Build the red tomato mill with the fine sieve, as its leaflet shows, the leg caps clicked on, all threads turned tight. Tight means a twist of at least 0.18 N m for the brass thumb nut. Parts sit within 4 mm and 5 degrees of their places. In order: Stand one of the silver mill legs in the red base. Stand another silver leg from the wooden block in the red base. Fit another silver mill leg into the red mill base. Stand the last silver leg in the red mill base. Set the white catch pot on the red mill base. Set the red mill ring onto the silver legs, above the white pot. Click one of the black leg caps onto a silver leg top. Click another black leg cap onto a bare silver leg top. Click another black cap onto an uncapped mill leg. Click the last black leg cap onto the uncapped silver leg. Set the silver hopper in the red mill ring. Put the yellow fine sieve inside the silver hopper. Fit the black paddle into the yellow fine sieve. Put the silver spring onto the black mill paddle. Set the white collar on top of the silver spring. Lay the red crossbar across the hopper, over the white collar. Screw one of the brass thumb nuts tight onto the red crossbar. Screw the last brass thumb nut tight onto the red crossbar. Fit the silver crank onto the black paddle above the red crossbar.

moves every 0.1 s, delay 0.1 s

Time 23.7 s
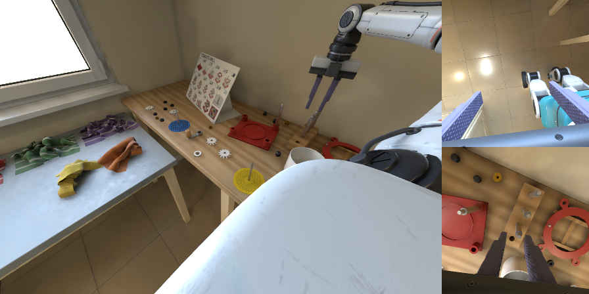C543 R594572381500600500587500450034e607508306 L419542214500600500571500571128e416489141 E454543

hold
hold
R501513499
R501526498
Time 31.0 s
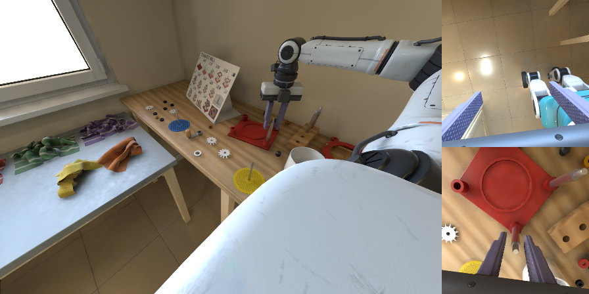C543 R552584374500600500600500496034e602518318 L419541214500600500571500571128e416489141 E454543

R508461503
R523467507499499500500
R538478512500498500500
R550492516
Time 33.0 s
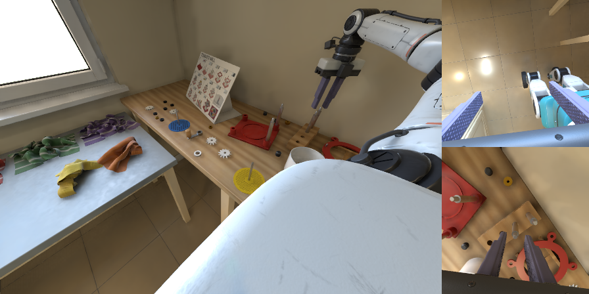C543 R603578389500600500600500500034e605518314 L419541214500600500571500571128e416489141 E454543

R500531500
R500530500
R500528500
R500521500
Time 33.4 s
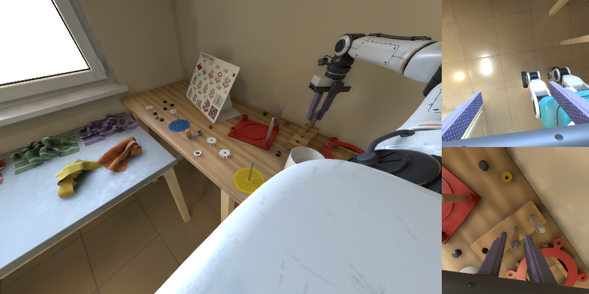C543 R603591389500600500600500500034e606520314 L419541214500600500571500571128e416489141 E454543

R500514500
R500507500
R500502500
hold
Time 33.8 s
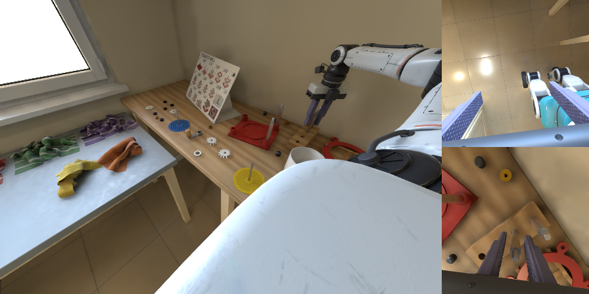C543 R603595389500600500600500500034e606521314 L419541214500600500571500571128e416489141 E454543

R500500500500500500466
R500500500
hold
hold
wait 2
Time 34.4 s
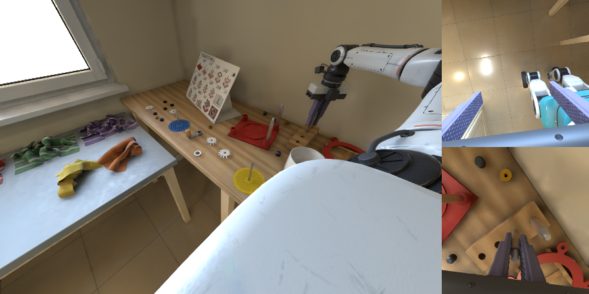C543 R603595389500600500600500500015e606521314 L419541214500600500571500571128e416489141 E454543

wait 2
R500489500
R500478500
R500474500
R499474500e498493500
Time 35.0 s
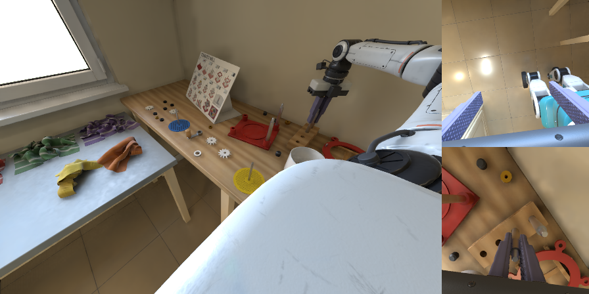C543 R603589389500600500600500500015e606520314 L419541214500600500571500571128e416489141 E454543

R496467500
R489461501
R472463502500501500500
R455471503
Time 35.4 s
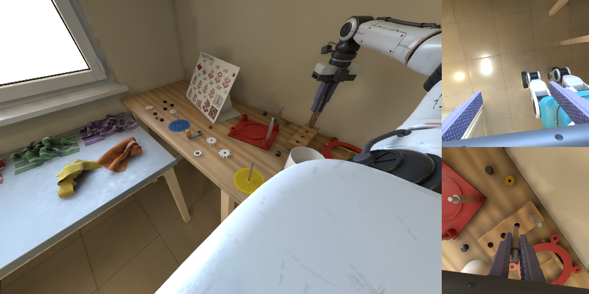C543 R599574389500600500600500500015e604518316 L419541214500600500571500571128e416489141 E454543

R444488504e487502516
R440502505e485503517
R441508506500501501500e483500516
R444510505e481487512
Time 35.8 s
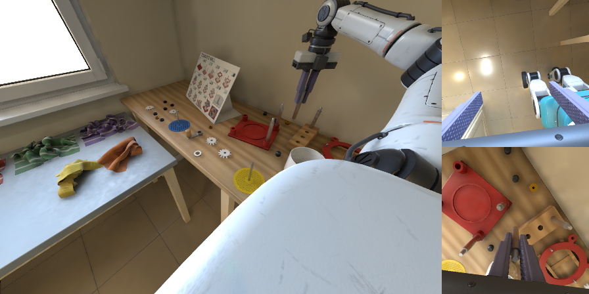C543 R575570391501600500600499499015e597518323 L419541214500600500571500571128e416489141 E454543

R443510505e476478512
R439510506e469477514
R436511506501501502500
R436511506
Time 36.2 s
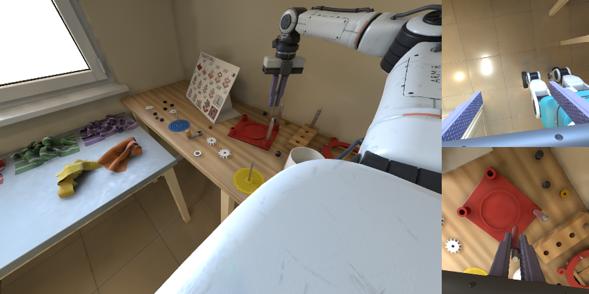C543 R549575393502600499600498498015e583508330 L419541214500600500571500571128e416489141 E454543

R440510505
R445509505
R453507505
R463505504501501501500
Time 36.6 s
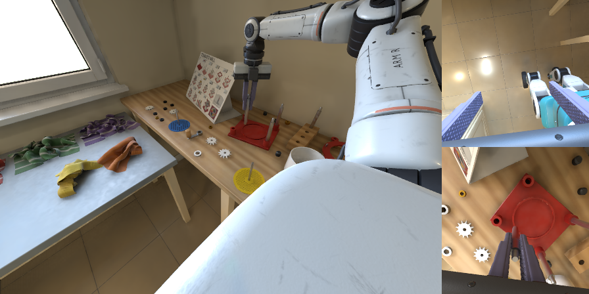C543 R524580395501600499600499498015e566504336 L419541214500600500571500571128e416489141 E454543

R477503503
hold
hold
R501499500
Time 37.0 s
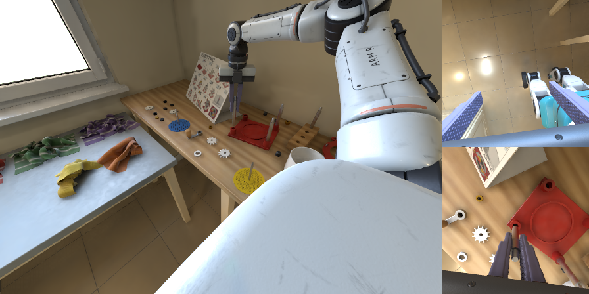C543 R516581396500600500600500496015e561504337 L419541214500600500571500571128e416489141 E454543

hold
R500504500
R501510501
R501511501
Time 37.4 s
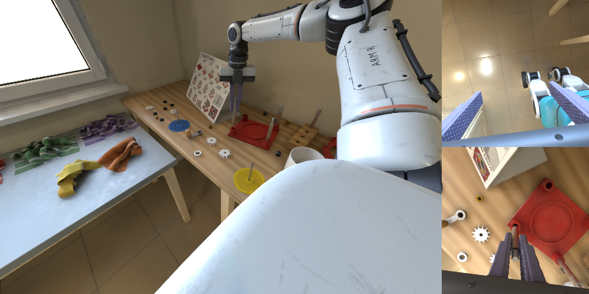C543 R516582396500600500600500497015e561504337 L419541214500600500571500571128e416489141 E454543

R500508500
R500506500
R500505500
R500504500
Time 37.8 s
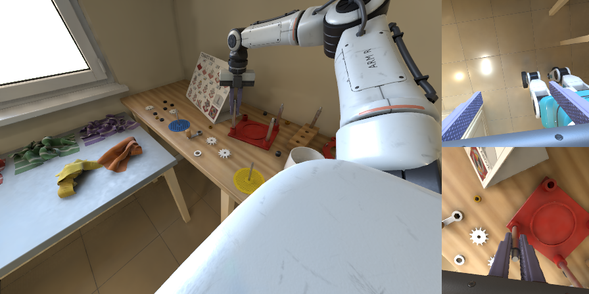C543 R516586397500600500600500497015e561505338 L419541214500600500571500571128e416489141 E454543

R500503500
R500502500
hold
hold
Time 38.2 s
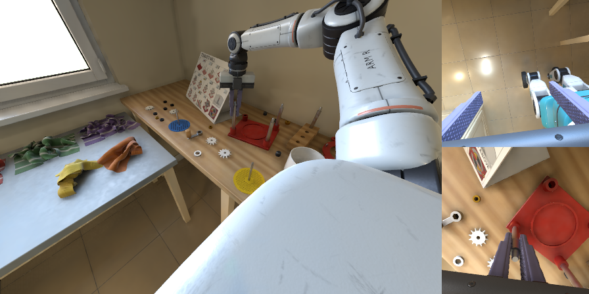C543 R516587397500600500600500497015e561506338 L419541214500600500571500571128e416489141 E454543

R500505500
R500511500
R500513500
R500511500
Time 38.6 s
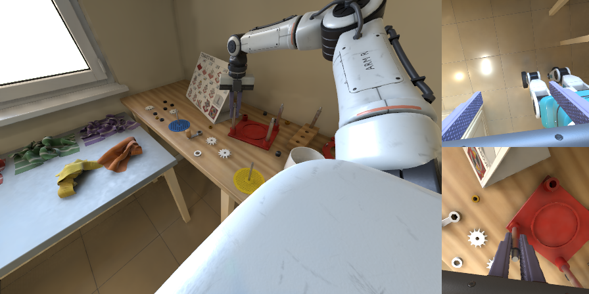C543 R516590397500600500600500497015e561507338 L419541214500600500571500571128e416489141 E454543

R500508500
R500505500
R500503500
hold
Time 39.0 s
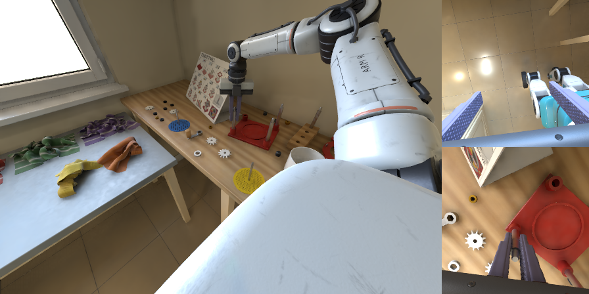C543 R516593397500600500600500497015e561508339 L419541214500600500571500571128e416489141 E454543

hold
R500501500500500500519
hold
hold
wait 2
